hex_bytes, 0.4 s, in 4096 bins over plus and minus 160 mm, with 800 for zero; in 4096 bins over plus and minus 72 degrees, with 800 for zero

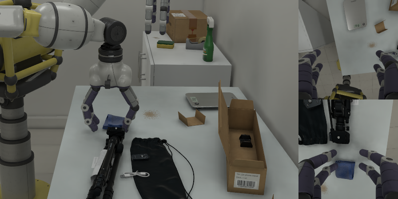R -120 683 1596, 0 100 0, -100 0 0, 83, tips 29 -54 235, 29 54 235, -29 55 235, -29 -55 234. L 48 401 2025, 0 100 0, -9 0 -100, 202, tips 29 117 235, 29 -117 235, -29 -117 235, -29 117 235. Camera 724, 1 35 94, 100 -3 0

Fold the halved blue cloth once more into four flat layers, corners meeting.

7E1800742800800800A358008437F98007B77F98007AE7F98008517F9800800800800800800000800800800800800800800800800800800800
